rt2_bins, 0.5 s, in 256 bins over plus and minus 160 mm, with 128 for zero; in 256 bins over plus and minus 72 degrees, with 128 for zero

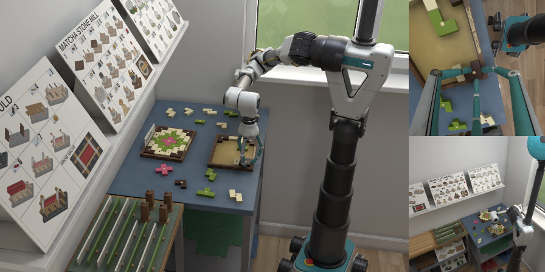R 153 -362 913, 0 1 -100, 49 87 1, 27, tips 0 -21 199, 17 9 199, -17 9 199. Base. Camera 1787 285 2198, -74 -39 -55, -46 89 0

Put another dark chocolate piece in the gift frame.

0 128 128 128 128 128 128 208 128 123 129 133 131 129 123 131 129 128 128 128
